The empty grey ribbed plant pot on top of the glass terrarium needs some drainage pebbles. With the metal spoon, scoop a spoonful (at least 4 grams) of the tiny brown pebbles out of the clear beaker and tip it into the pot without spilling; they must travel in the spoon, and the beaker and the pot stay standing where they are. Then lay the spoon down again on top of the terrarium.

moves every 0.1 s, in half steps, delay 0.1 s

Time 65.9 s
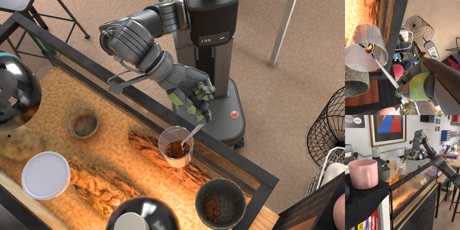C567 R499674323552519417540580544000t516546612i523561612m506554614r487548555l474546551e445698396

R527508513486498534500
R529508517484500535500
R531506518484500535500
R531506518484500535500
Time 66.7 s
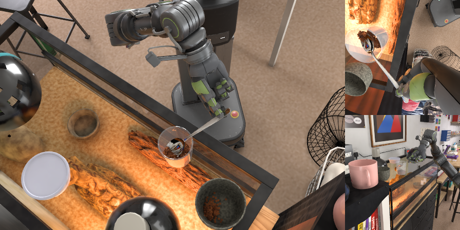C567 R509678328543523413499597525000t516546612i523561612m506554614r487548555l474546551e450692399

R518522509484500535500
R516524510484498535500
R513522509484498535500
R511520508484500535500
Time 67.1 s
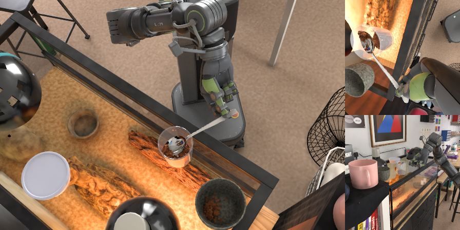C567 R512683329538522410476596514000t516546612i523561612m506554614r487548555l474546551e451691400

R507516505485500537500
R506514504485500537500
R504510503484500535500
R504506503485500532500e507496501
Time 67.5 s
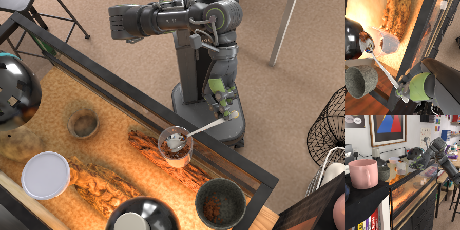C567 R513686330533521408454589504000t516546612i523561612m506554614r487548555l474546551e452689401

R502504504490500521500
hold
hold
hold
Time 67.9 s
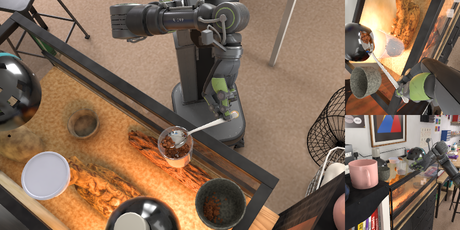C567 R513687330531519407444583499000t516546612i523561612m506554614r487548555l474546551e453689401

hold
R503498501
hold
hold
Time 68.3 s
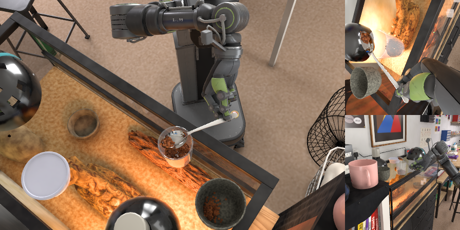C567 R512687330531520407444583499000t516546612i523561612m506554614r487548555l474546551e453689401

R513498487499500503500
R525498470497500504500
R536498455
R538500454496498502500
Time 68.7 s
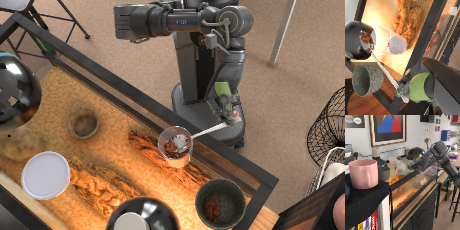C567 R515687326530519407443582499000t516546612i523561612m506554614r487548555l474546551e456689400

R540502451
R542506450
R547512445
R548520445e566522476
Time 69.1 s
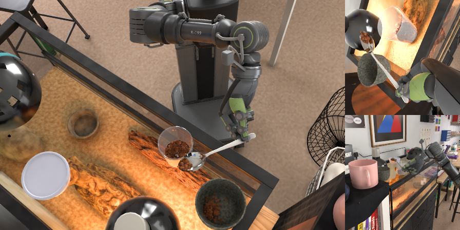C567 R523688316531519407443582498000t516546612i523561612m506554614r487548555l474546551e466689397

R549520446496500502500e566526476
R547520447495498503500
R544516449489494501500
R538514456487492497500
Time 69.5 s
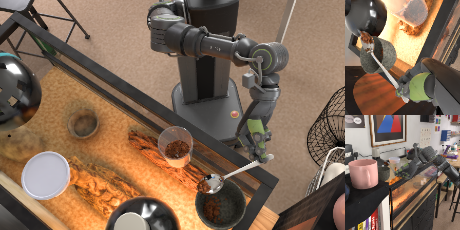C567 R532692305531517407442581496000t516546612i523561612m506554614r487548555l474546551e479693393

R528500471488492486500
R517486489496492473500
R507472501500494464500
R501464506505496462500
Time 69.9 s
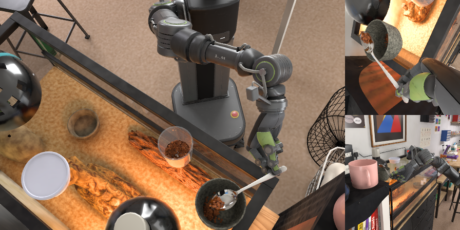C567 R537691300537509408452587489000t516546612i523561612m506554614r487548555l474546551e483696391

R500462504508498462500
R499460503510498462500
R498462501510498462500
R494462501507498461500
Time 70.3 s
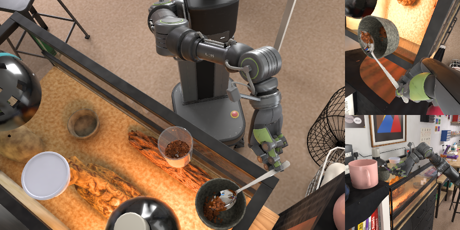C567 R537684300540504409476597494000t516546612i523561612m506554614r487548555l474546551e482695392

R489464501507498461500
R485466501508498462500
R480468501508496462500
R479472504508492462500
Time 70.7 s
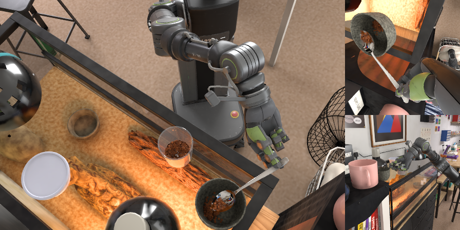C567 R534678299542499409502600500000t516546612i523561612m506554614r487548555l474546551e480695392

R474472502510492462500e463510489
R471474501511492463500e470512490
R470476497511496463500
R474476493511500463500
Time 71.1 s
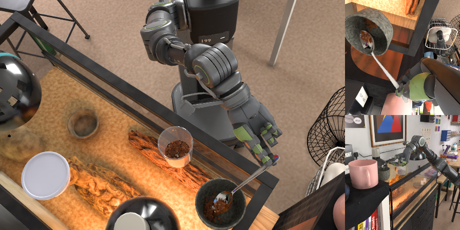C567 R529673299545494411527596507000t516546612i523561612m506554614r487548555l474546551e474696390

R478476491511508463500
R482478487509514464500
R484480486506518468500
R486482485506522468500
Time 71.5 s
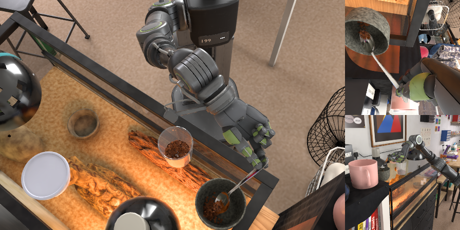C567 R525669296538490408550586511000t516546612i523561612m506554614r487548555l474546551e471697389

R486484485504524469500
R486484485505526470500
R483486484506526472500
R486486485507526474500
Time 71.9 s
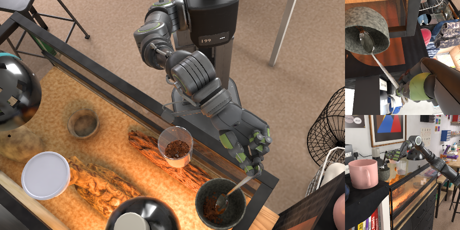C567 R521666293520488403568573505000t516546612i523561612m506554614r487548555l474546551e469697389

R491492491504518482500
R499494498501508493500
hold
R502498504
